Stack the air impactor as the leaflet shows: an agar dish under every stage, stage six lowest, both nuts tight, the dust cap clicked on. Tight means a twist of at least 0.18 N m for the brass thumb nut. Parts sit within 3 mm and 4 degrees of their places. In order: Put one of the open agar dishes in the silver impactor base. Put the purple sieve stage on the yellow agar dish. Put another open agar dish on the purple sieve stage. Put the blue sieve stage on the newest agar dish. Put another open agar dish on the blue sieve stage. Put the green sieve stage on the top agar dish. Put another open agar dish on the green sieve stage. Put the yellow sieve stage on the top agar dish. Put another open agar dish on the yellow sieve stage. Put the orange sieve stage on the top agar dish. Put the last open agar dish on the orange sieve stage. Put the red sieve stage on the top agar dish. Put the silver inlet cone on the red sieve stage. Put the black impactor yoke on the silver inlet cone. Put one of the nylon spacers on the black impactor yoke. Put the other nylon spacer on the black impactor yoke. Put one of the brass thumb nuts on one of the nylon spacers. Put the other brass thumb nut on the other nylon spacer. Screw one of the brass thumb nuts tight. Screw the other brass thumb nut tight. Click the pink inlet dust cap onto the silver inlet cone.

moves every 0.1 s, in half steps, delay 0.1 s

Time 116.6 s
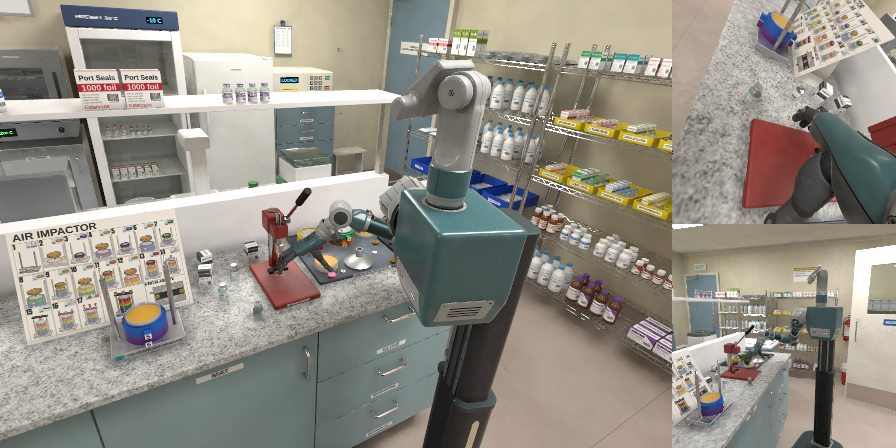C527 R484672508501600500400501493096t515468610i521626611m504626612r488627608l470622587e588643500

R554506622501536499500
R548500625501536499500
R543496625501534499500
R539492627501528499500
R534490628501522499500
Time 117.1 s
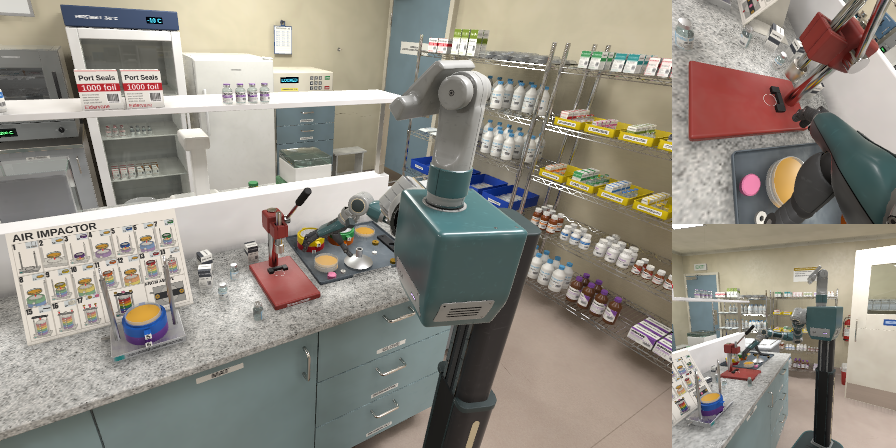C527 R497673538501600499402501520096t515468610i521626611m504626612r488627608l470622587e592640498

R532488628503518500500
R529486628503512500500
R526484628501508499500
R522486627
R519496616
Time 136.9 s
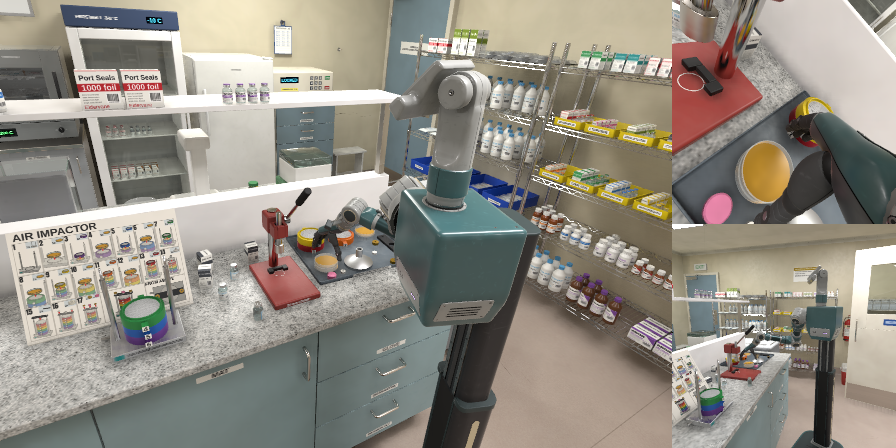C527 R495680551499600500427500568096t515484621i521610622m504609624r487610620l472607600e586647496

R499526496t500513503i500487503m500488501r500488501
R499534496t500509501i500493501m500489500r500489500l500495503
R499530496t500506500i500496500m500494500r500495500l500498501
R499520496i500497500m500496500r500496500
R500510497t500499500i500497500m500501500l500498501
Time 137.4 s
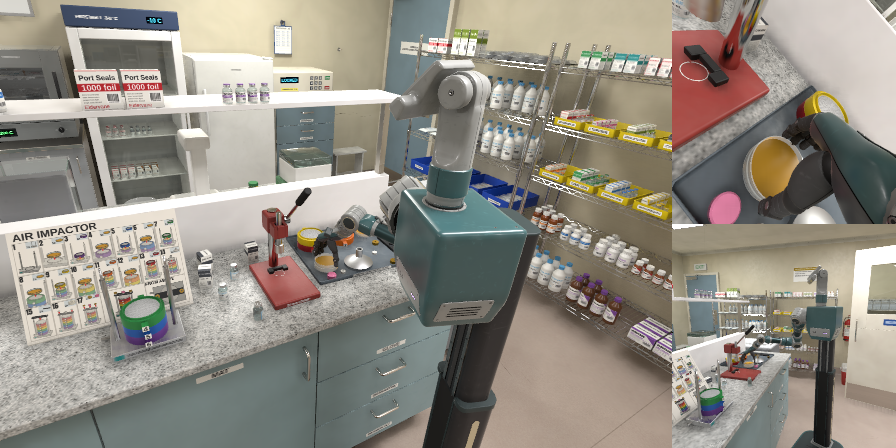C527 R495687551499600500427500568083t515497624i521595626m504595625r487595621l472597606e586649494

Rt500505501i500499500m500498500r500496500l500495502
R499502499t500512501i500497500m500496500
Rt500519501i500494501m500495500
Ri500493501m500494500
Ri500491501m500492500r500498500l500499501
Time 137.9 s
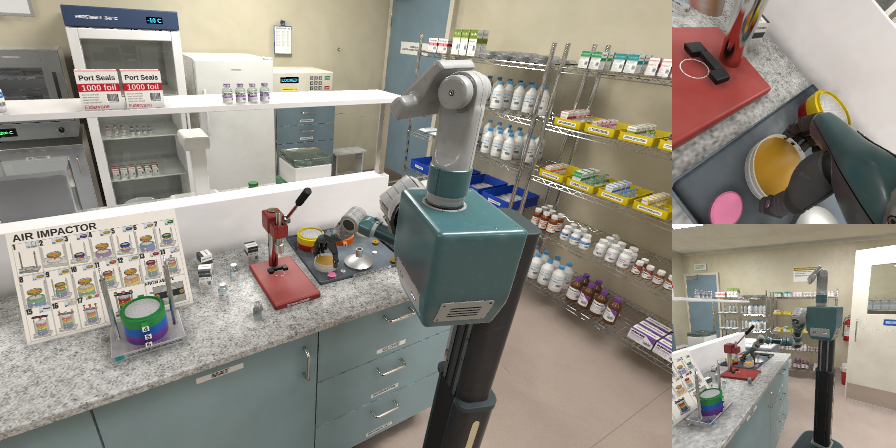C527 R495688551499600500427500568080t515500625i521595626m504595625r488591621l472592608e586649494

R499492499
R500480497
R500474497t500516501
R500474497
R499480499
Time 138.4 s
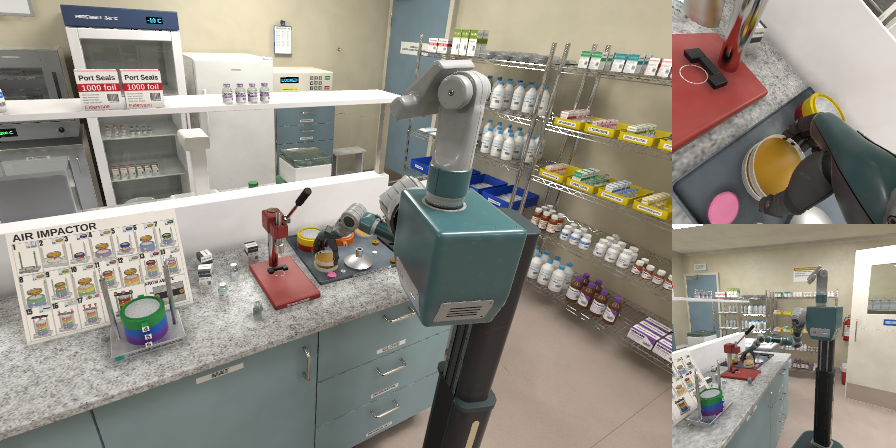C527 R495684551499600500427500568080t515500625i521594626m504595625r487590621l472591608e586648494

hold
hold
hold
R497488494500498500500
R497474486500492500500
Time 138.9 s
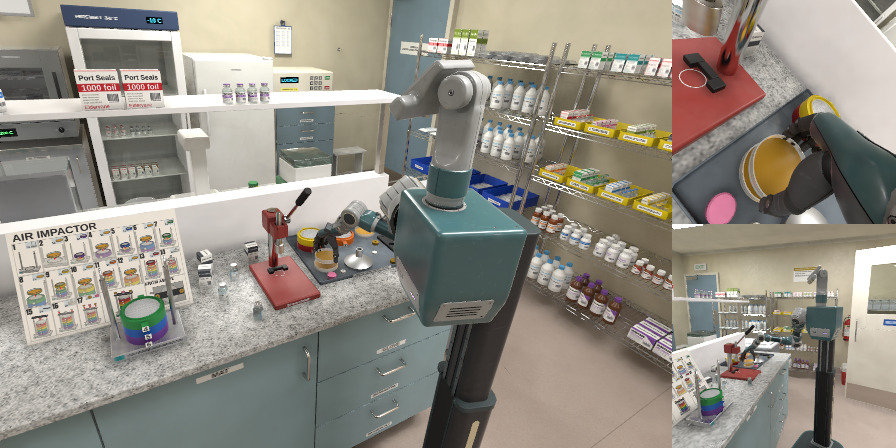C527 R495682550500600500427500568080t515500625i521594626m504595625r487590621l472591609e586648495

R494462463500480500500
R491460438500464500500
R487468412500450500500
R484482396500440500500i499492501r500498500
R476492384500438500500
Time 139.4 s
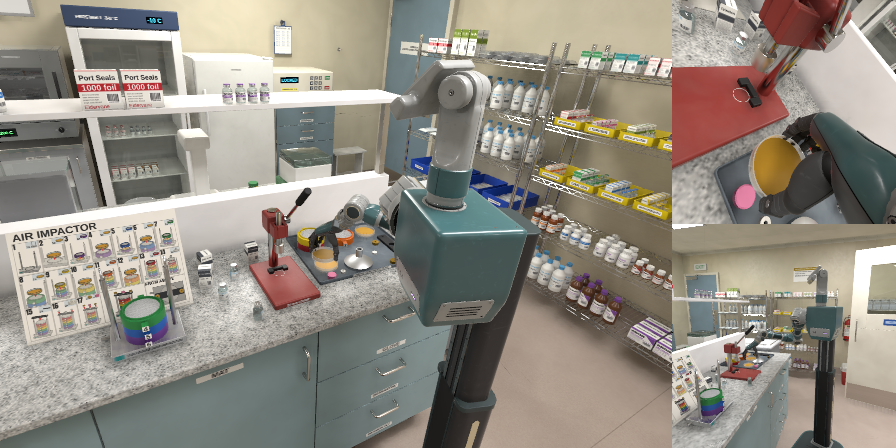C527 R493674533500600500407500537080t515500625i521594626m504595625r487590621l472591609e592641497

R463498380500438500500e486508506
R445500382497446500500e459528510
R429500386497456500500e440528528
R415500395499468499500
R404498404500480500500e402518552
